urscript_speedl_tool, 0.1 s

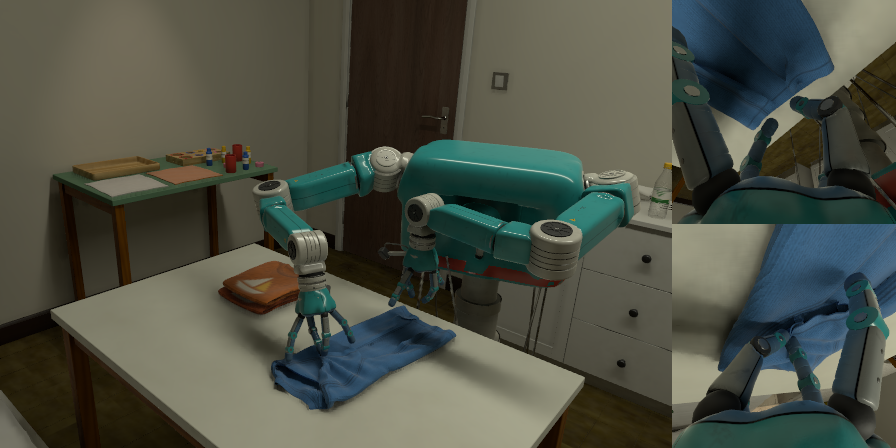R -12 621 982, 16 94 -30, 49 -34 -80, 0, tips 0 -2 124, 76 0 121, 0 10 127, -75 0 122. L 214 576 1150, 1 100 0, -69 1 73, 23, tips 0 18 123, 96 0 108, 0 -18 123, -90 0 114. Base. Camera 655, 1 33 94, 100 -3 0

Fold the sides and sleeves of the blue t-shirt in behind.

speedl(in_tool([-0.018, 0.002, 0.018, 0.17, 0.10, -0.14]), a=5) # right
rq_move(255) # right
set_thumb([0.000, 0.000, 0.000]) # right
set_index([0.000, 0.000, 0.000]) # right
set_middle([0.000, 0.000, 0.000]) # right
set_ring([0.000, 0.000, 0.000]) # right
speedl(in_tool([-0.002, -0.006, 0.002, -0.04, 0.07, -0.18]), a=5) # left
rq_move(200) # left
set_thumb([0.000, 0.042, 0.000]) # left
set_index([0.000, 0.000, 0.000]) # left
set_middle([0.000, -0.041, 0.000]) # left
set_ring([0.000, 0.000, 0.000]) # left
set_base([0.000, 0.000, 0.00])
